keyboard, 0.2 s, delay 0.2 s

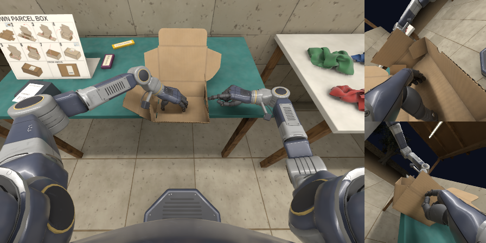R 170 534 430, -66 74 13, -73 -67 14, 0, tips 33 78 95, 29 112 121, 5 40 64, -10 38 59, -22 37 55. L -42 571 429, 1 99 11, -100 1 2, 86, tips 15 5 124, 21 -96 125, 4 -96 125, -12 -98 122, -28 -97 106. Base. Head 0 58. Camera 1368, 0 85 53, 100 0 0

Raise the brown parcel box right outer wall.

R> d20 r3 s2 index 0 0 -1 L> x3
